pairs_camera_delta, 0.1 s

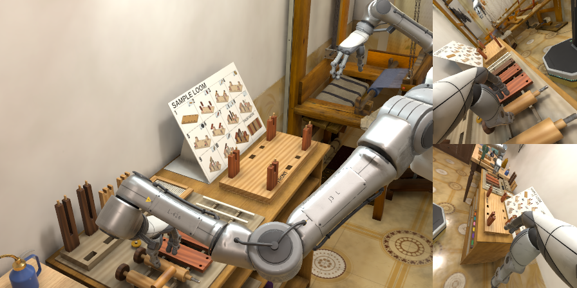R 485 -262 1758, 2 86 50, -88 26 -40, 104, tips 9 -10 133, 26 112 135, 6 113 135, -10 43 72. L -130 282 1209, 5 84 54, -52 49 -70, 39, tips 14 -23 135, 26 -78 136, 7 -78 136, -11 -43 71. Base. Camera 1678, -2 -86 -51

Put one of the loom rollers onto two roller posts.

R: position x=+0 y=+0 z=+0 thumb thumb_x=+0 thumb_y=+0 thumb_z=+0 index index_x=+0 index_y=+0 index_z=+0 middle middle_x=+0 middle_y=+0 middle_z=+0 ring ring_x=+0 ring_y=+0 ring_z=+0 | L: position x=+2 y=+19 z=+12 rotation rx=-0.1 ry=-0.2 rz=+0.4 grip=+1 thumb thumb_x=+0 thumb_y=+0 thumb_z=+0 middle middle_x=+0 middle_y=+0 middle_z=+0 ring ring_x=+0 ring_y=+0 ring_z=+0 | base forward=+0 left=+0 turn_left=+0.0
